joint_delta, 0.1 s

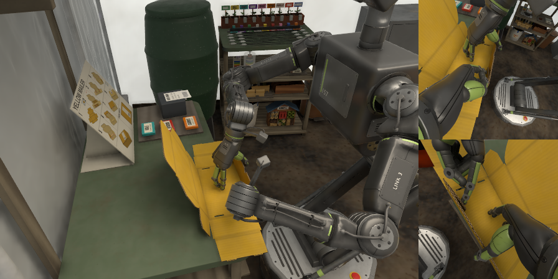R joints 66 17 -78 101 53 -87 54, 424 20 815, -28 -13 -95, 86 40 -31, 96, tips 16 -10 123, 24 106 124, 7 106 125, -10 40 66, -21 39 60. L joints 39 36 -31 88 93 -102 -10, 388 169 840, -67 -13 -73, -42 88 23, 0, tips 26 -83 88, 21 -111 122, 5 -37 69, -9 -34 63, -20 -35 59. Torso joints 361. Base. Camera 639 728 1504, -15 -79 -59, -98 22 -3

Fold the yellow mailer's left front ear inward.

R496496498482513504487500t499501500i500501500m502515498r500500501l500500500 L502511524471512509475500t500500499i501501500m500500501r500500500l500500500 B500500500
